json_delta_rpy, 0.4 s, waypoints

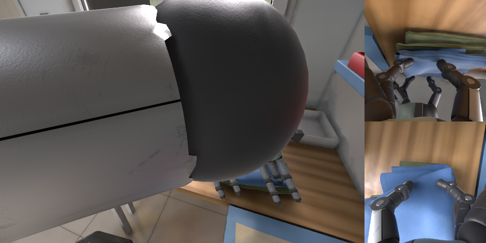R 754 -242 64, 45 -30 -84, -63 -77 -6, 39, tips 0 -30 145, 23 103 129, 0 28 146, -23 103 129. L 652 -149 56, 49 -33 -81, 63 77 6, 40, tips 0 30 145, 23 -102 130, 0 -28 147, -23 -101 131. Base. Camera 358 -384 482, 40 71 -58, 85 -52 -5

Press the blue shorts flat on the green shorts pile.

{"right": {"position": {"x": -1.2, "y": 0.7, "z": 6.2}, "thumb": {"thumb_x": 0.0, "thumb_y": 0.1, "thumb_z": 0.1}, "index": {"index_x": 0.0, "index_y": 0.4, "index_z": -0.1}, "middle": {"middle_x": 0.0, "middle_y": -0.1, "middle_z": 0.0}, "ring": {"ring_x": 0.0, "ring_y": -0.3, "ring_z": 0.7}}, "left": {"position": {"x": -0.2, "y": 1.1, "z": 6.6}, "rotation": {"roll": 0.0, "pitch": 0.2, "yaw": -0.2}, "thumb": {"thumb_x": 0.0, "thumb_y": -0.1, "thumb_z": 0.1}, "index": {"index_x": 0.0, "index_y": -0.4, "index_z": 0.0}, "middle": {"middle_x": 0.0, "middle_y": -0.1, "middle_z": 0.7}, "ring": {"ring_x": 0.0, "ring_y": -2.7, "ring_z": -2.6}}, "base": {"forward": 0.0, "left": -0.1, "turn_left": 0.0}}
